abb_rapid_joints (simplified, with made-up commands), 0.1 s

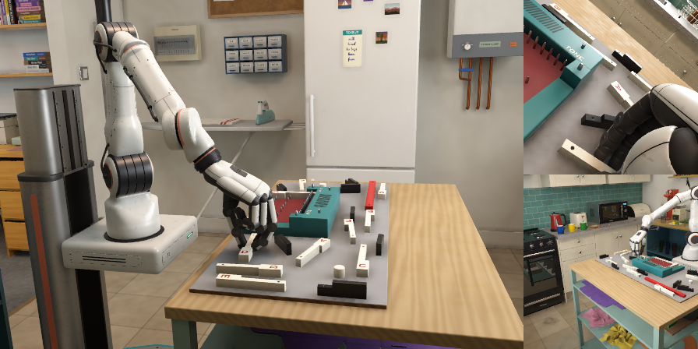R joints 41 -5 130 34 43 -89, 468 -210 35, 0 0 -100, 100 7 0, 10, tips 21 50 177, 34 81 178, 9 81 178, -14 57 94, -30 56 84. Torso joints 409. Base. Camera 766 -1240 434, -24 94 -22, 97 24 -3
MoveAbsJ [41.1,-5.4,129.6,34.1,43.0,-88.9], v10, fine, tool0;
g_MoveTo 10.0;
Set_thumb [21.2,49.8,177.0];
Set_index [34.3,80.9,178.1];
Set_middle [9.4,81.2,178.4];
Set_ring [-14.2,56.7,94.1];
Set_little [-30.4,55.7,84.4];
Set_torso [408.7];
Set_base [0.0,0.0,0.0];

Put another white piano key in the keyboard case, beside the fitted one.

g_MoveTo 0.0;
Set_thumb [22.2,60.5,174.0];
Set_index [33.3,77.3,177.3];
Set_middle [8.3,77.1,176.4];
Set_ring [-14.2,56.7,90.1];
Set_little [-29.4,55.7,80.4];
Set_base [-0.1,0.1,0.0];
